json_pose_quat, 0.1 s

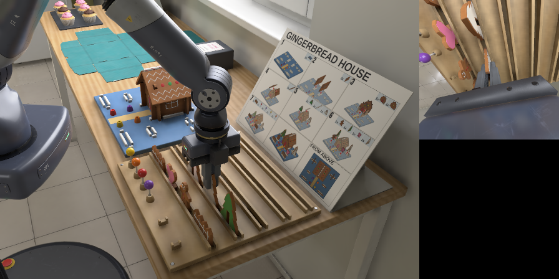R 535 -27 54, 0 0 -100, 86 51 0, 7. Base. Camera 578 -691 620, -6 82 -57, 100 8 1
{"arm": {"position": [0.535, -0.027, 0.054], "rotation": [0.002, -0.494, -0.869, -0.001], "gripper": 0.007}, "base": [0.000, 0.000, 0.000]}

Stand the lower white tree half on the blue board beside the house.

{"arm": {"position": [0.535, -0.027, 0.065], "gripper": 0.006}}
